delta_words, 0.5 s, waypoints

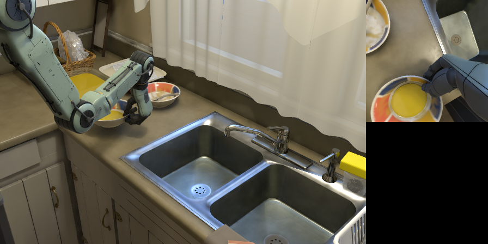R -215 817 1400, -68 70 22, 66 72 -22, 0, tips 20 47 148, 30 65 149, 7 66 150, -13 51 67. Camera 1803, 0 52 86, 100 -1 0

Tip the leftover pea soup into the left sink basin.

R right 83 up 2 near 78 cw 5 open 1t502526488i498489496m500486493r500500500
